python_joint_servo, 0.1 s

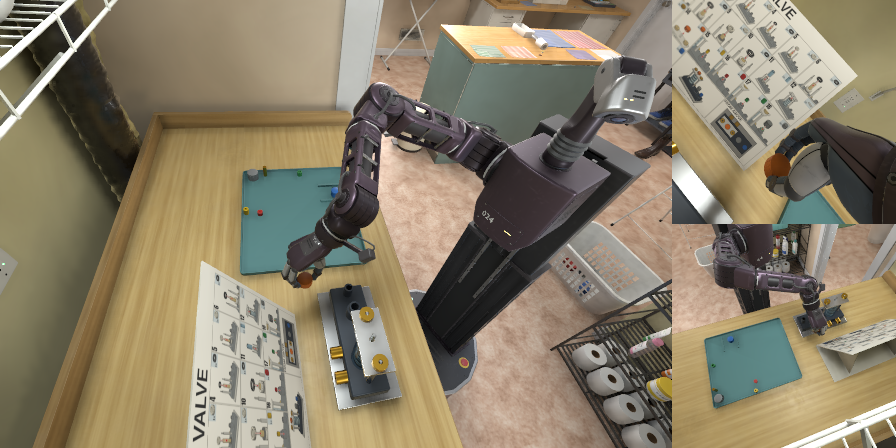R joints 115 28 -117 88 76 -63 75, 612 -108 144, 1 0 -100, 98 -18 1, 24, tips 13 20 104, 20 57 105, 6 57 105, -8 34 48, -18 35 43. Torso joints 752. Base. Camera 784 187 723, -41 -51 -76, -84 54 9
arm.servo_j([2.012, 0.495, -2.044, 1.535, 1.330, -1.103, 1.303])
arm.gripper.move(0.024)
arm.move_thumb(0.013, 0.020, 0.104)
arm.move_index(0.020, 0.057, 0.105)
arm.move_middle(0.006, 0.057, 0.105)
arm.move_ring(-0.008, 0.034, 0.048)
arm.move_little(-0.018, 0.035, 0.043)
torso.move(0.752)
base.move(0.000, 0.000, 0.000)

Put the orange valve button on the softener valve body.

arm.servo_j([2.036, 0.391, -1.989, 1.522, 1.373, -1.166, 1.334])
arm.gripper.move(0.009)
arm.move_thumb(0.014, 0.037, 0.100)
arm.move_index(0.019, 0.049, 0.103)
arm.move_middle(0.005, 0.048, 0.102)
arm.move_ring(-0.009, 0.035, 0.047)
